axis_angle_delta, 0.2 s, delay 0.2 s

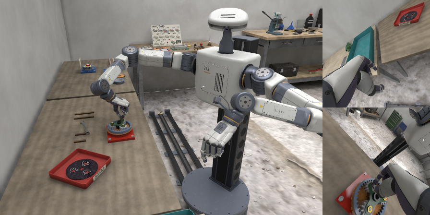R 479 -332 85, 0 -1 -100, -97 25 0, 0, tips 16 40 122, 17 52 123, 6 45 63, -10 42 57, -22 42 52. L 494 277 163, 0 0 -100, -99 17 0, 32, tips 15 -14 124, 15 -79 126, 6 -43 74, -9 -40 66, -21 -39 60. Base. Camera 1109 682 705, -61 -67 -44, -74 67 -1

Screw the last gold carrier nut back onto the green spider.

right position: 0.1 0.0 -0.5; rotation: 0.00 -0.01 -1.00 54.3; thumb: 0.1 0.2 -0.1; index: 0.0 -0.5 -0.2; middle: 0.0 0.0 0.0; ring: 0.0 0.0 0.0; little: 0.1 -0.1 0.1
left position: 0.1 0.0 0.0; rotation: 0.38 0.92 0.03 0.1; gripper: 3.2; thumb: 0.0 0.1 0.0; index: 0.0 0.0 0.0; middle: 0.0 0.0 0.0; ring: 0.0 0.0 0.0; little: 0.0 0.0 0.0
base: 0.0 0.0 0.0
